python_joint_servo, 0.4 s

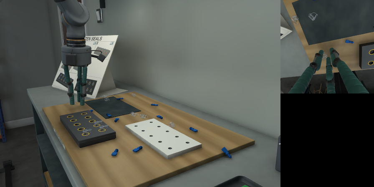R joints 56 -86 33 111 0 42 161, 437 75 41, -5 10 -99, 49 -87 -11, 27. Torso joints 762. Base. Camera 223 -794 278, 47 85 -25, 87 -49 -4
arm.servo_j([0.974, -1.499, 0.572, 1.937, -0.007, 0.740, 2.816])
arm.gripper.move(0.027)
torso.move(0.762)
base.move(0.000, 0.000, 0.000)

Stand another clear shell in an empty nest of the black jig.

arm.servo_j([0.951, -1.468, 0.488, 1.932, -0.056, 0.847, 2.583])
arm.gripper.move(0.026)
